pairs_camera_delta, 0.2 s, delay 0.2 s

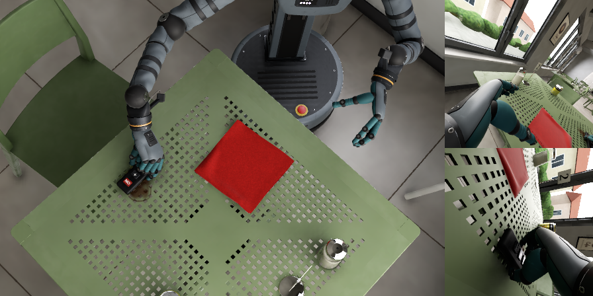R -225 60 1860, -43 68 59, 73 65 -22, 32, tips 14 14 124, 15 78 125, 6 44 74, -10 40 66, -21 39 60. L 330 -67 1773, -85 48 20, -39 -85 35, 96, tips 15 12 123, 21 -106 124, 4 -106 125, -13 -107 122, -28 -104 102. Camera 2541, 2 -33 -94

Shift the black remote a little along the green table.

R: position x=+0 y=+0 z=+3 rotation rx=+0.4 ry=+0.0 rz=+0.0 grip=-20 thumb thumb_x=+2 thumb_y=+14 thumb_z=-1 index index_x=+1 index_y=-14 index_z=-2 middle middle_x=+0 middle_y=+0 middle_z=-2 ring ring_x=+0 ring_y=+0 ring_z=-2 little little_x=+0 little_y=+0 little_z=-2 | L: position x=+0 y=+0 z=+0 rotation rx=-0.1 ry=+0.0 rz=+0.0
